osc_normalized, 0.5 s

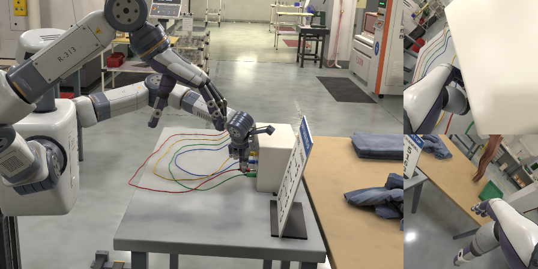R 402 -489 1312, 0 0 -100, 100 0 0, 96, tips 15 -12 123, 21 106 124, 4 106 125, -13 107 122, -28 104 102. L 686 297 908, 7 0 -100, -15 -99 -1, 10, tips 14 -34 124, 24 -59 125, 6 -59 125, -10 -43 56, -22 -42 51. Base. Camera 327 -1346 1562, 12 95 -30, 99 -11 3

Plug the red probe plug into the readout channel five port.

[0.000, 0.000, 0.000, 0.000, 0.000, 0.000, -1.00, 0.000, 0.000, 0.000, 0.000, 0.000, 0.000, 0.000, 0.000, 0.000, 0.000, 0.000, 0.000, 0.000, 0.000, 0.000, 0.007, -0.003, -0.004, 0.000, 0.000, 0.000, 1.00, 0.000, 0.000, 0.000, 0.000, 0.000, 0.000, 0.000, 0.000, 0.000, 0.000, 0.000, 0.000, 0.000, 0.000, 0.000, 0.000, 0.000, 0.000]
